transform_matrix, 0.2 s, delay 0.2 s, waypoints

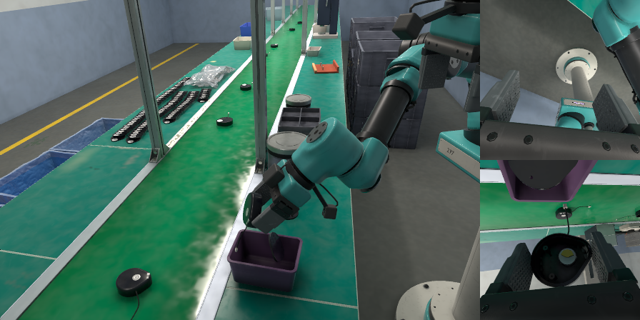R 853 215 172, 71 -4 -71, 5 100 -2, 73. L 588 331 429, 0 0 -100, 0 -100 0, 94. Camera 942 773 591, -9 -88 -47, -99 13 -5
right matrix: -0.706 0.047 0.707 0.853 0.022 0.999 -0.044 0.215 -0.708 -0.015 -0.706 0.172; gripper: 0.073
left matrix: 1.000 -0.001 0.000 0.588 -0.001 -1.000 -0.002 0.331 0.000 0.002 -1.000 0.429; gripper: 0.094

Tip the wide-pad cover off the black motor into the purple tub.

right matrix: -0.609 0.047 0.792 0.853 0.029 0.999 -0.036 0.215 -0.793 0.001 -0.610 0.170; gripper: 0.052
left matrix: 1.000 -0.001 0.000 0.588 -0.001 -1.000 -0.002 0.331 0.000 0.002 -1.000 0.428
